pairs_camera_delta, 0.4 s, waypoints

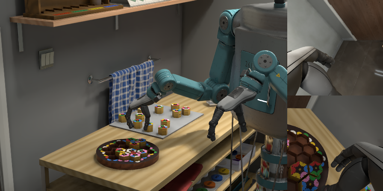R -21 121 1906, -1 96 28, -92 -12 37, 45, tips 15 17 125, 21 77 126, 4 77 126. L 245 106 1391, 0 96 29, 89 -13 44, 96, tips 15 12 123, 21 -106 124, 4 -106 125. Base. Camera 767, 0 -96 -29

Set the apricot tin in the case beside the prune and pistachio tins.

R: position x=+28 y=-31 z=+107 rotation rx=-2.4 ry=+25.3 rz=+9.6 grip=+1 thumb thumb_x=+0 thumb_y=+0 thumb_z=+0 index index_x=+0 index_y=+1 index_z=+0 middle middle_x=+0 middle_y=+0 middle_z=+0 | L: position x=+0 y=+0 z=+0 | base forward=+0 left=+0 turn_left=+0.0
